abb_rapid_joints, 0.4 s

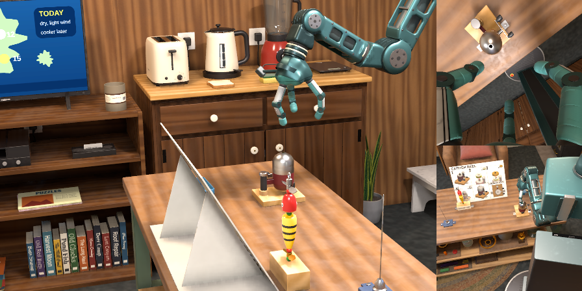R joints -22 21 100 10 -92 163, 475 167 232, -12 -11 -99, -74 -65 16, 89, tips 0 -53 152, 46 26 152, -46 26 153. Torso joints 835. Base. Camera 519 1997 697, 9 -95 -29, -100 -9 -3
MoveAbsJ [-21.6,21.3,100.1,9.8,-92.1,162.9], vmax, fine, tool0;
g_MoveTo 89.5;
Set_thumb [0.0,-53.4,152.5];
Set_index [45.8,26.4,152.4];
Set_middle [-45.7,26.4,152.7];
Set_torso [835.0];
Set_base [0.0,0.0,0.0];

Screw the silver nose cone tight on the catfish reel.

MoveAbsJ [-21.4,21.0,101.5,10.5,-93.9,162.4], vmax, fine, tool0;
g_MoveTo 90.1;
Set_thumb [0.0,-54.0,152.4];
Set_index [46.1,26.7,152.4];
Set_middle [-46.3,26.2,152.7];
